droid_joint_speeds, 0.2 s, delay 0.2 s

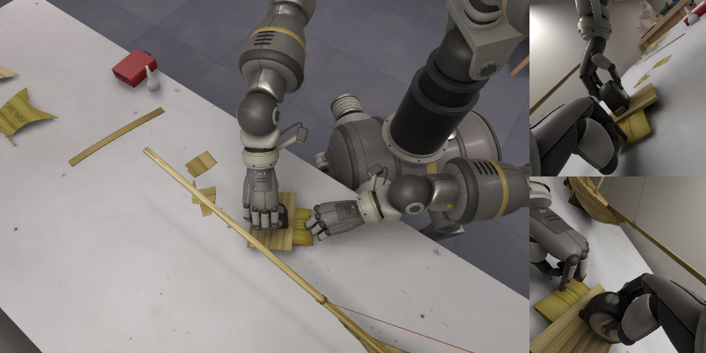R joints 73 -14 -90 51 82 -40 -26, 522 290 814, -2 7 -100, 11 99 7, 26, tips 14 20 104, 18 59 105, 3 59 105, -10 59 103, -23 54 92. L joints -21 25 7 118 8 -24 19, 436 311 770, 41 1 -91, -91 -3 -41, 0, tips 18 -37 67, 15 -39 104, 5 -36 62, -8 -33 55, -18 -32 50. Torso joints 237. Camera 578 566 1466, -8 -48 -87, -99 14 1

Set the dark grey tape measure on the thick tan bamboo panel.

[0.03, -0.01, -0.06, 0.06, -0.12, 0.01, 0.22, 0.86, 0.000, 0.000, 0.000, 0.000, 0.000, 0.000, 0.000, 0.000, 0.000, 0.000, 0.000, 0.000, 0.000, 0.000, 0.000, 0.00, 0.00, 0.00, 0.01, 0.00, 0.00, 0.00, 1.00, 0.000, 0.000, 0.000, 0.000, 0.000, 0.000, 0.000, 0.000, 0.000, 0.000, 0.000, 0.000, 0.000, 0.000, 0.000, -0.001]
